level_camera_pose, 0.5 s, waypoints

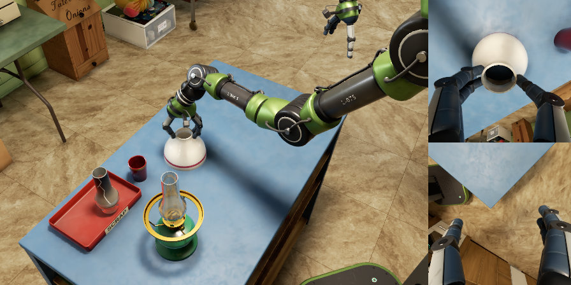R 442 775 1205, 0 100 0, -29 0 96, 126, tips 0 -75 146, 12 74 147, -12 74 147. L -86 955 931, 2 100 0, -99 2 -15, 50, tips 0 34 145, 12 -33 147, -12 -33 146. Base. Camera 1062, 1 73 68, 100 -1 0
R610694551500600500471500596126t500500500i500500500m500500500 L478739483502600500401502485050t500500500i500500500m500500500 B500500500

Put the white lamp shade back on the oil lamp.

L478734483502600500401502485034t500480495i500516496m500516497
